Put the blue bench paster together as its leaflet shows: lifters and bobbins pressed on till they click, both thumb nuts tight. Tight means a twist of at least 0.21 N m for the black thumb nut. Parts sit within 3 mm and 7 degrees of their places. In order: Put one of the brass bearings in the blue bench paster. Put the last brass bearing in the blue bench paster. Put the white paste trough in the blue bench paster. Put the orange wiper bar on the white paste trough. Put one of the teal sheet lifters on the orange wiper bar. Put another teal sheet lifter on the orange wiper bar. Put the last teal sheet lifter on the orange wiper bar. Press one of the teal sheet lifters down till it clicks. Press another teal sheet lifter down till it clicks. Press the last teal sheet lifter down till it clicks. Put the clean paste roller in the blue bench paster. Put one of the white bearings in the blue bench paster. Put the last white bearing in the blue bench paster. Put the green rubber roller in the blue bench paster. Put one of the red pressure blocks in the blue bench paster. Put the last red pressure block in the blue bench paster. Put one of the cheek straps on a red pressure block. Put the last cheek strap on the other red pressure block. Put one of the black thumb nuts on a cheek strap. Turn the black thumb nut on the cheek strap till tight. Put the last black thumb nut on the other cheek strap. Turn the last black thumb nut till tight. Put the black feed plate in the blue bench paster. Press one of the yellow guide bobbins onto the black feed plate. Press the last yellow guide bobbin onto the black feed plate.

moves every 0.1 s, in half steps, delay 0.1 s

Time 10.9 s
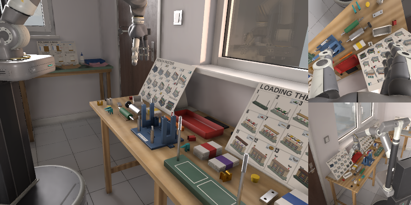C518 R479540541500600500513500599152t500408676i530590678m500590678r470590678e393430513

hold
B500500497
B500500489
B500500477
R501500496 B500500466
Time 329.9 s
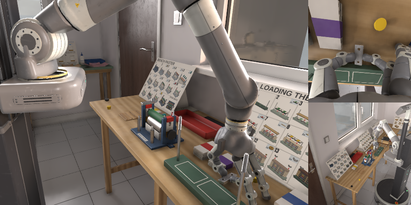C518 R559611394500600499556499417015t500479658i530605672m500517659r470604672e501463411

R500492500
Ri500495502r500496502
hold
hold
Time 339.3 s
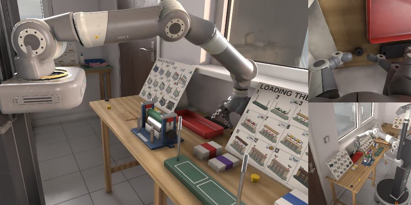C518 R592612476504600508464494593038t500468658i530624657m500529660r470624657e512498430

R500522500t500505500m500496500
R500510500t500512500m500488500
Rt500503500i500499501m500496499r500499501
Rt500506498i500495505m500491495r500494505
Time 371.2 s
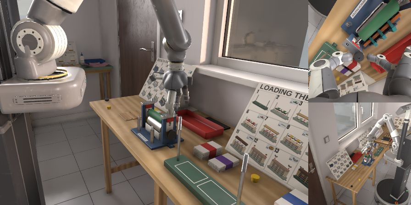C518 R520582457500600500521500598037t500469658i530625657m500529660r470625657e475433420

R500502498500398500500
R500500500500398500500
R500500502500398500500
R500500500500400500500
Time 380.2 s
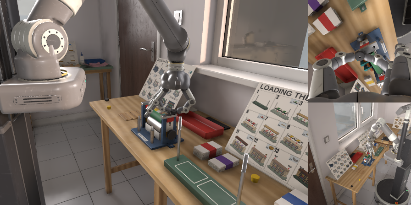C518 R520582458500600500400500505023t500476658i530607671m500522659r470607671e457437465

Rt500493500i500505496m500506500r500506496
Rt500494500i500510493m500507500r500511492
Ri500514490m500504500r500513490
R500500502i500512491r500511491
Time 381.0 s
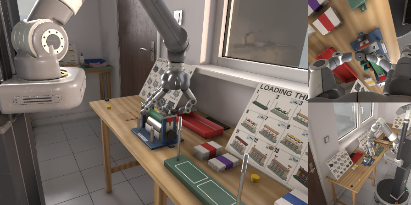C518 R520582458500600500400500505037t500469657i530623659m500529660r470623658e457437465

R500498498i500503497
hold
Rt500505500i500504497m500495500
Re498504508
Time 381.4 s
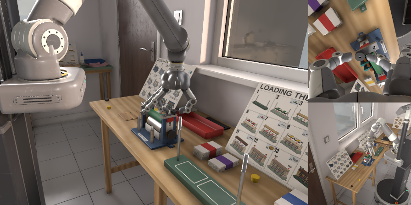C518 R520582457500600500400500505037t500469658i530622660m500529660r470625657e457437464

Rm500495500
Rt500503500m500495500e495506513
Rt500503500m500495500
Rm500498500
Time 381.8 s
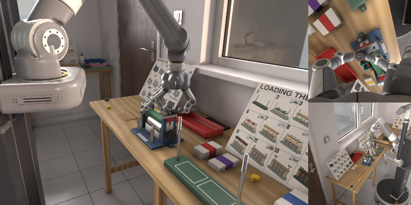C518 R520582457500600500400500505027t500473658i530624657m500523660r470624657e456438466

Rt500503500m500500499
Rt500504500
R500502500500512500500t500504500e494510517
R500502500500532500500t500501499i500499501m500495498e485524542
R500500500500546500500t500506496i500494505m500486494r500497503e477534556
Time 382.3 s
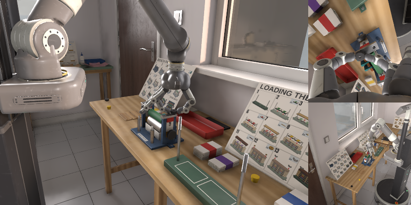C518 R520582457500600500400500509023t500477658i530625657m500523660r470624657e455439468

R498500500500550500500t500511494i500493506m500478489r500493506e476540562
R500500500500550500500t500513493i500492506m500477488r500490508e475546564
R500500498500552500500t500514493i500492506m500477488e473554564
R500498498500540500500i500492506r500492506e479546549
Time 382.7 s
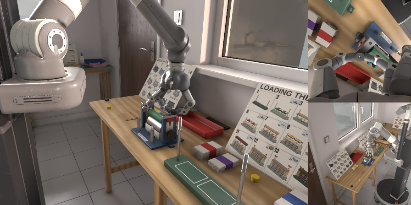C518 R520582457500600500410500544021t500477657i530618662m500521659r470618662e450448482

R500498498500518500500i500492505r500492505
Ri500492505r500492505
R499500496500502500500i500492505r500492505
Ri500492505r500492505
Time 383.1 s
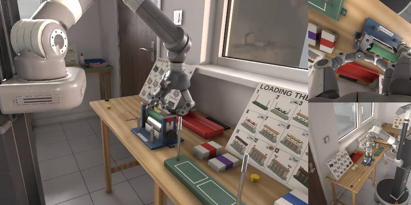C518 R521582458500600501420500560020t500477658i530608669m500520659r470608669e447454488

Ri500492505r500492504
Ri500493504
Rt500507497i500499500m500488495r500500499
Rt500499500i500504497m500499500r500505498
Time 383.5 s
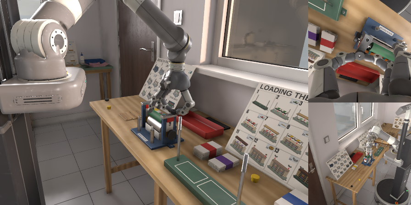C518 R521582458500600501420500560019t500477658i530599675m500520659r470599674e447454488

Rt500498500m500501500
R497500495t500497500i500504498m500502500
Rt500497500m500503499
Rt500493500i500507496m500506500r500506496
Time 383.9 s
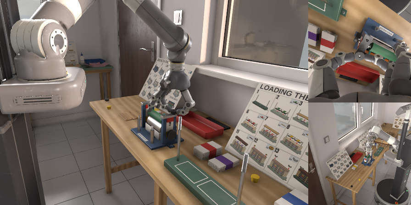C518 R521582458500600500420500560024t500475658i530603672m500522660r470604672e447454488

Rt500493500i500513492m500507500r500512492
Rt500495500i500515490r500512491
R500500502t500498500i500513490m500502500r500512491
Ri500509493r500510492
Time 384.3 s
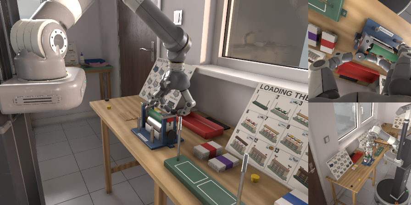C518 R520582457500600500420500560037t500469658i530615665m500529660r470614666e447454488

Ri500506495
Rr500504496
Ri500501499
hold
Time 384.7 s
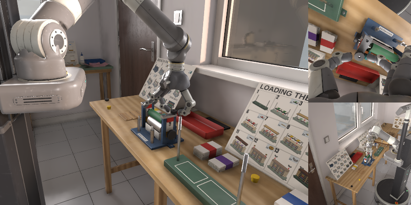C518 R520582458500600500420500560038t500468658i530624658m500529660r470624658e447454488

R500500498
R500500498500474500500r500503497
R500500498500430500500r500503497
R500500500500402500500r500503497
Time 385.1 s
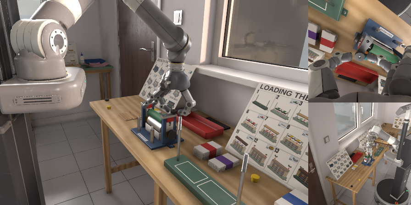C518 R520582457500600500415500553038t500468658i530624657m500529660r470619662e448453487

R500498500500394500500r500503497
R500498500500394500500r500506494
R500500500500394500500
R500500500500394500500
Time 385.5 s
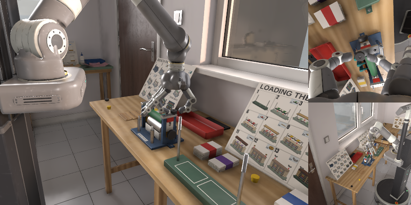C518 R520582457500600500403500476038t500468658i530624657m500529660r470618663e452444477

R500498500500394500500
R500498500502396500500
R500500500502396500500
R500500500500394500500
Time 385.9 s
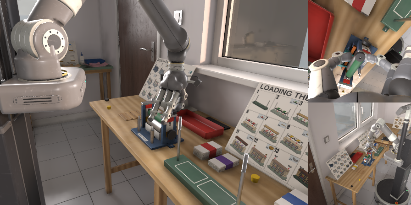C518 R520582457500600500452500412038t500468658i530624657m500529660r470619662e457438466

R498498500500394500500
R500498500500420500500t500505500m500495500
R500500498500464500500
Rt500505500
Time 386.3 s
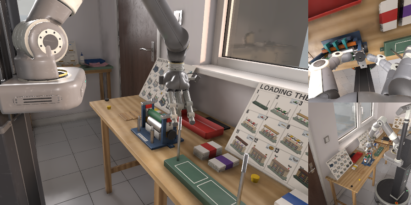C518 R520582457500600500525500403036t500469658i530624657m500529660r470619662e460434457

Rt500503500m500495500
Rt500503500m500495500
R500500500m500495500
Rt500503500m500501500
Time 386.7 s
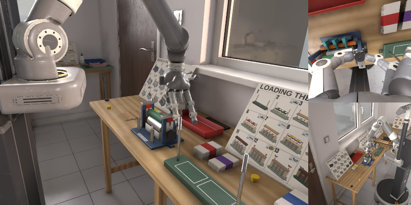C518 R520582457500600500529500404025t500474658i530624657m500523660r470619662e460434456

Rt500504500
R500500502500512500500t500501499m500495498r500505495
R500500500500532500500t500506496i500495504m500484493r500502498
R500500500500546500500t500511494i500493506m500476488r500499501
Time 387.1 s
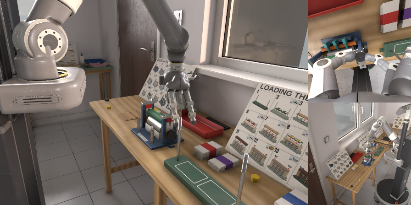C518 R520582457500600500521500402024t500476658i530624657m500523660r470619662e460434457

R500500500500552500500t500512493i500493506m500476487r500495504
R498500502500552500500t500513493i500492506m500476487r500494504
R495500505500550500500i500492506r500494504
R495498505500540500500i500492506r500494504
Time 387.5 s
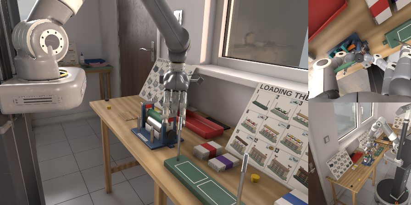C518 R521582457500600500483500401020t500477657i530615665m500520659r470612667e459436461

Rt500512494i500492505r500492505
Ri500492505
hold
Ri500493504r500496502
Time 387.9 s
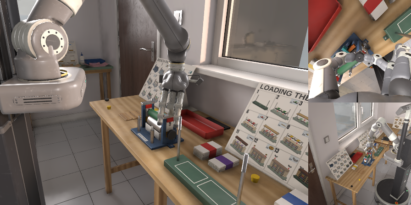C518 R521582457500600500471500404019t500478657i530605672m500520659r470604672e458437463

R497500503500502500500
Ri500495502r500497502
Ri500497501r500497502
R499498504500512500500i500497501r500497501
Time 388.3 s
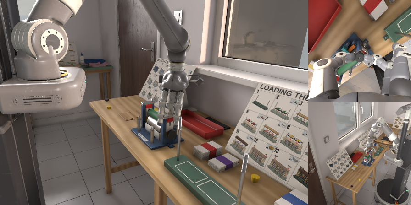C518 R520582457500600500470500405019t500478657i530598675m500520659r470601674e458437463

R499498504500532500500i500496502r500499500
R497500503500546500500
R500500502500550500500r500498501
R502500502500540500500
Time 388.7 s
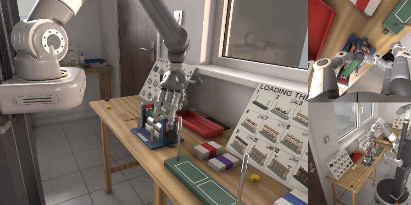C518 R520582457500600500448500415020t500477657i530595676m500520659r470599675e457438465

R502500502500520500500
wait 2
Rt500506497m500487494
Rt500500501m500499500
Rt500498500m500501500
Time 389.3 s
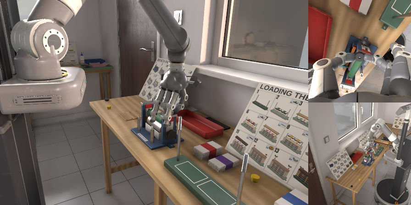C518 R520582457500600500438500422020t500477657i530595677m500521659r470597676e456439468

Rt500497500m500502500
R500500502t500496500m500502500
Rt500493501i500509496m500506500r500508496
Rt500494500i500517491r500516490
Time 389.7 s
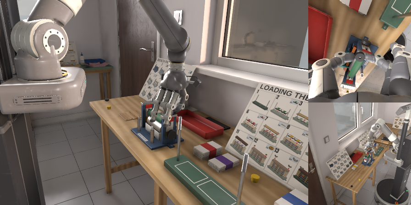C518 R520582457500600500437500422027t500474657i530595677m500524660r470597676e456439468

Rt500496500i500518489m500505499r500516490
Rt500498500i500514490m500502500r500516489
Ri500513491r500513490
Ri500511491m500499500r500510492
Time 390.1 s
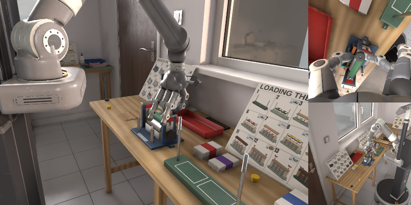C518 R520582457500600500437500423037t500469657i530612667m500530660r470613666e456439468

Ri500508493m500499500r500507495
Ri500505496
hold
hold
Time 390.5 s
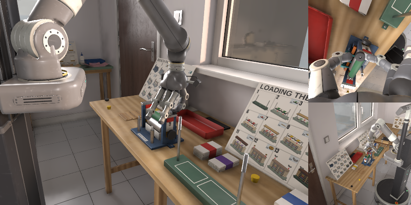C518 R520582457500600500437500423037t500469658i530623658m500529660r470625657e456439468

R500482500r500501499
R495466503500498500500
R474470523500486500500
R453486547500470500500t500499500m500501500r500502498
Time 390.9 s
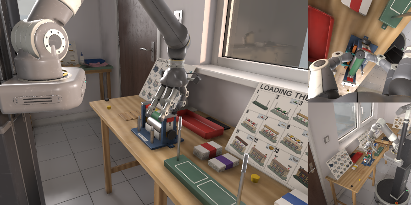C518 R520578458500600500437500422037t500469658i530625657m500529660r470623658e453437467

R436496566500460500500
R428498572500454500500
R424498575500452500500
R424500575500452500500
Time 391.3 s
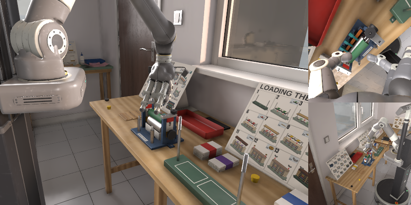C518 R507576471500600500462500407039t500468658i530625657m500530660r470623659e443432465

R424500575500452500500r500503497
R424500575500450502500
R426500576500452502500
R426500576500452500500
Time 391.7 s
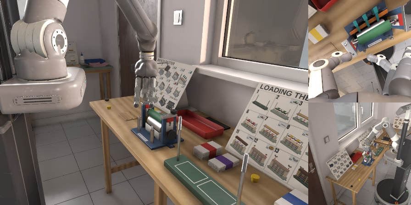C518 R490576488500600500500500400039t500468657i530625657m500530660r470623659e433429465

R424500575502452500500
R424500575502452500500
R426500576500452500500
R423498577500452502500
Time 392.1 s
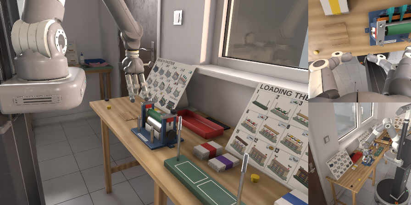C518 R473576505501600500537500407039t500468657i530625657m500530660r470622659e425429467

R424498575502452502500
R426500574502452500500
R424500575502452500500
R423500577500452502500
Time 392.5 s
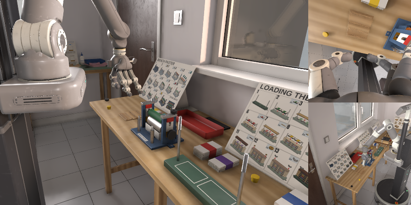C518 R454576524500600500572500431039t500468657i530625657m500530660r470622659e417432472

R426500576500452500500
R426500576502452500500
R426502576502452502500
R429504578502454502500
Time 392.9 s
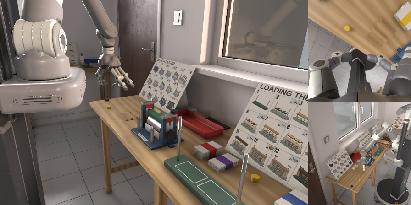C518 R436576541500600500593500463039t500468658i530625657m500530660r470622659e413436478

R436514582502460500500
R446524586502464500500
R459536589500472500500
R475546593502480500500
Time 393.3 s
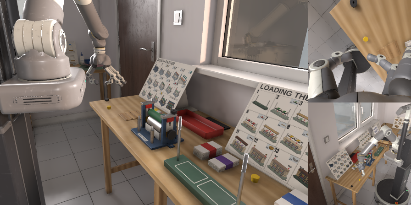C518 R424579558500600500599500490039t500468658i530625657m500530660r470622659e410444486

R490556590502488500500
R502560584502494500500
R509562580
R512558576
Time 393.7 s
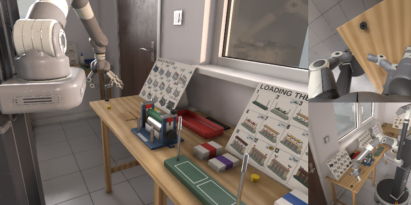C518 R421591578500600499600500501039t500468658i530625657m500530660r470622659e410462500

R510550564
R509540549
R508530528
R506522512
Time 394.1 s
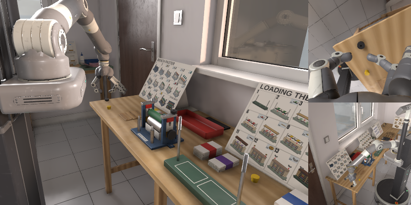C518 R422603593500600499600500501039t500468658i530625657m500530660r470622659e413484509

R501512504
R500504502
hold
hold
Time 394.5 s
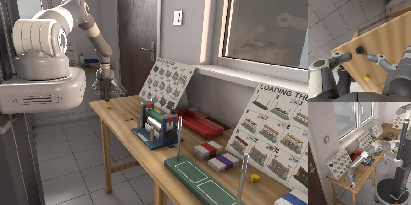C518 R423605594500600500600500501039t500468658i530625657m500530660r470622659e413485510

hold
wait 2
R500498498
hold
hold
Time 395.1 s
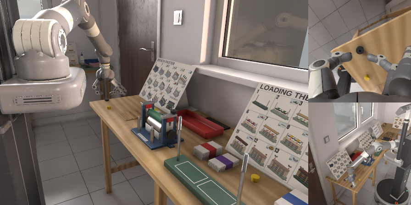C518 R423605594500600500600500501039t500468658i530625657m500530660r470622659e413485509

hold
R500516498
R503530497
R503538497500498502500
R502538498
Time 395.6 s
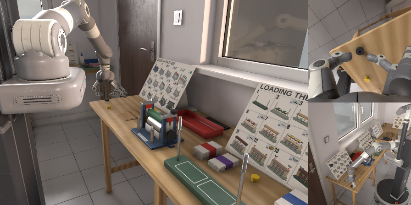C518 R423609593500600500600500501039t500468658i530625657m500530660r470622659e413487510

R502530500
R500520498t500504500m500496500r500502498
R500510500t500512500m500488500
hold
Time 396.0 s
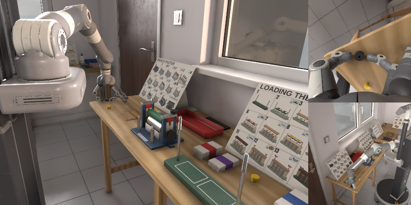C518 R423615593499600500600501502038t500468657i530625657m500529660r470622659e414492511

Rt500502499i500499501m500497499r500502498
Rt500503498i500495504m500493496r500499501
Rt500507495i500493506m500487492r500495504
Ri500493506m500486493r500492506
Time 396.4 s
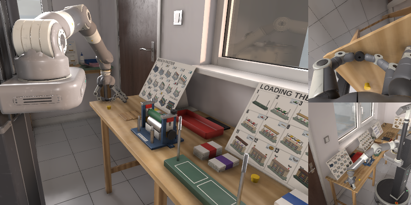C518 R423616593500600500600500502024t500475657i530622659m500522659r470621660e414492511

Rt500510496i500492506m500485494r500490507
Ri500492506r500492506
Ri500492506m500485494r500492506
R497502497i500492506r500492506
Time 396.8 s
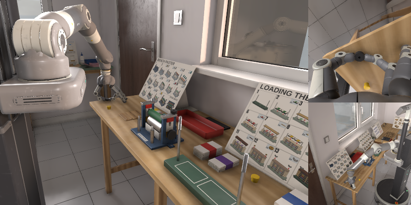C518 R424615593501600500600499502022t500476657i530617663m500521659r470617663e414492511

R497494497m500484493
R496486499i500492505r500492505
R498478500i500492505r500492505
R500472500t500507497i500492505m500489495r500492505
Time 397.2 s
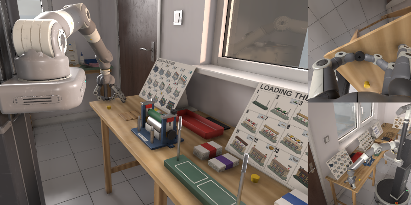C518 R423614593501600500600499502021t500476657i530611668m500521659r470610668e413490511

R500474500t500504499i500492505m500494497r500492505
R500482500i500493504r500493504
R502490500i500496502m500493497r500496502
hold
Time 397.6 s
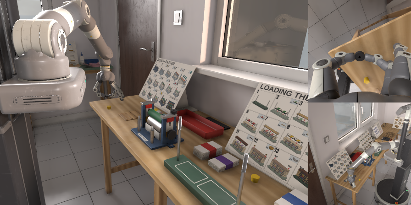C518 R423609593500600500600500502023t500476657i530601674m500522660r470601674e414487510

Ri500499500r500498500
hold
R501498496i500498501r500497501
R509492488500496500500i500497501r500497501
R518484473500490500500
